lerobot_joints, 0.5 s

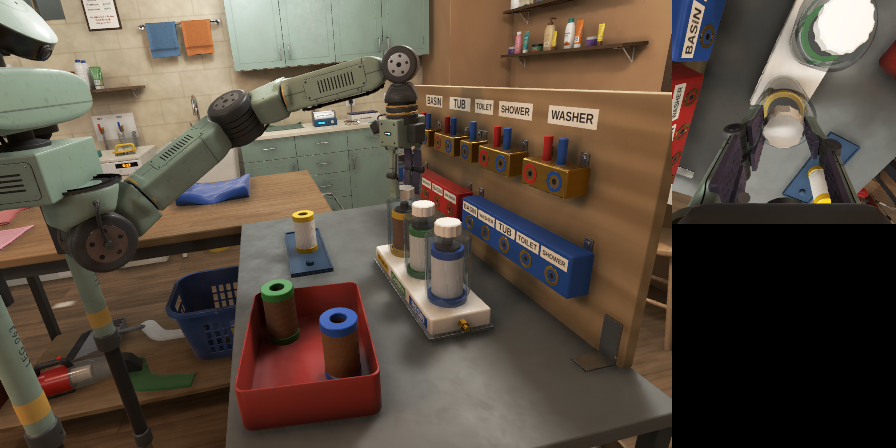R joints -38 120 96 60 61 100 -143, 832 60 193, 0 0 -100, -86 -51 0, 43. Torso joints 618. Base. Camera 597 -746 435, 9 93 -35, 99 -13 -9
{"j1.pos": -38.1, "j2.pos": 119.6, "j3.pos": 96.0, "j4.pos": 59.7, "j5.pos": 61.2, "j6.pos": 99.9, "j7.pos": -143.4, "grip.pos": 36, "t1.pos": 617.6, "forward.pos": 0.0, "left.pos": 0.0, "turn_left.pos": 0.0}

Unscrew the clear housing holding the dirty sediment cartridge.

{"j1.pos": -38.2, "j2.pos": 118.8, "j3.pos": 94.6, "j4.pos": 59.7, "j5.pos": 62.5, "j6.pos": 100.6, "j7.pos": -131.2, "grip.pos": 43, "t1.pos": 617.6, "forward.pos": -0.1, "left.pos": 0.0, "turn_left.pos": 0.0}
